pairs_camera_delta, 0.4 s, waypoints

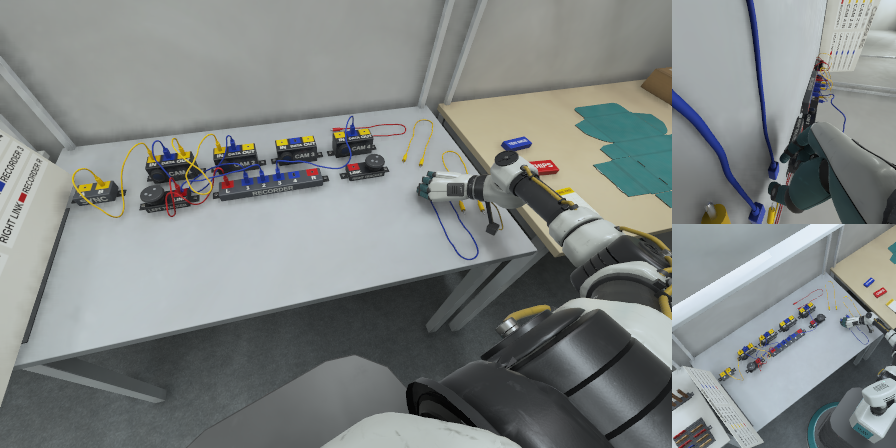R 263 -104 844, -18 -28 94, -98 14 -14, 16, tips 15 25 125, 15 69 126, 6 44 74, -10 40 66, -21 39 59. Base. Head -29 50. Camera 1403, 3 -60 -80

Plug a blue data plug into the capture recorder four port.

position x=-1 y=+6 z=+7 rotation rx=-0.1 ry=-0.1 rz=-0.1 grip=+1 thumb thumb_x=-1 thumb_y=-1 thumb_z=+0 index index_x=+0 index_y=+0 index_z=+0 middle middle_x=+0 middle_y=+0 middle_z=+0 ring ring_x=+0 ring_y=+0 ring_z=+0 little little_x=+0 little_y=+0 little_z=-1 | base forward=+0 left=+0 turn_left=+0.0
